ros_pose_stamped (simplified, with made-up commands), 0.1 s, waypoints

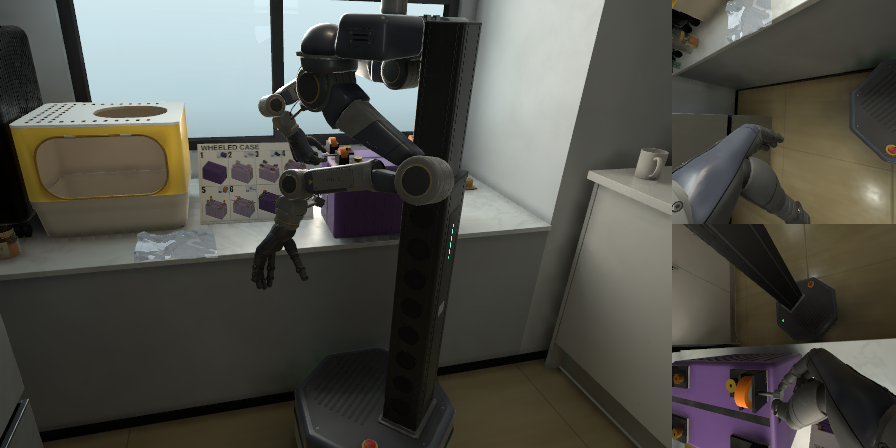R 327 -187 971, -25 -88 -41, -41 48 -78, 5, tips 15 31 124, 16 59 126, 6 44 70, -10 41 63, -21 39 57. L 128 306 812, -44 26 -86, -90 -4 44, 96, tips 15 12 123, 21 -106 124, 4 -106 125, -13 -107 122, -28 -104 102. Base. Camera -446 1074 1392, 45 -79 -41, -86 -51 3
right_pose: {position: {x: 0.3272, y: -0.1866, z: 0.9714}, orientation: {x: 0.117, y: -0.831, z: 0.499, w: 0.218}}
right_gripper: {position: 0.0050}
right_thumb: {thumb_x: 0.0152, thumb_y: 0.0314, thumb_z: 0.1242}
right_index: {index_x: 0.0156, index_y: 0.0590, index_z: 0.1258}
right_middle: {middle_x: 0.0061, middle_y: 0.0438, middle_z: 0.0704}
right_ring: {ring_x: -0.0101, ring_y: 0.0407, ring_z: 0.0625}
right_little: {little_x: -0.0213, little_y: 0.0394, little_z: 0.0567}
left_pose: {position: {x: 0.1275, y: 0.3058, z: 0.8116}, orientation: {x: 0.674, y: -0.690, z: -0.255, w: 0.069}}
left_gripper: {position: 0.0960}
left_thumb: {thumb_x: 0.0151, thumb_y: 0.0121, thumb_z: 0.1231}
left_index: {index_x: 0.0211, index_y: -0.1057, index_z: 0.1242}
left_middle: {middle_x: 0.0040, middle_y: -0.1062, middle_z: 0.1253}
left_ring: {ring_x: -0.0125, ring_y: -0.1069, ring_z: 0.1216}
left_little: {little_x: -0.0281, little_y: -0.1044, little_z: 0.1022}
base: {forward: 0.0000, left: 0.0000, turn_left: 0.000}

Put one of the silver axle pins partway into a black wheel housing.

right_pose: {position: {x: 0.3255, y: -0.1876, z: 0.9714}, orientation: {x: 0.117, y: -0.831, z: 0.499, w: 0.218}}
right_gripper: {position: 0.0000}
right_thumb: {thumb_x: 0.0162, thumb_y: 0.0364, thumb_z: 0.1232}
right_index: {index_x: 0.0166, index_y: 0.0550, index_z: 0.1248}
right_middle: {middle_x: 0.0061, middle_y: 0.0438, middle_z: 0.0718}
right_ring: {ring_x: -0.0101, ring_y: 0.0409, ring_z: 0.0639}
right_little: {little_x: -0.0210, little_y: 0.0391, little_z: 0.0569}
base: {forward: 0.0007, left: 0.0006, turn_left: 0.000}
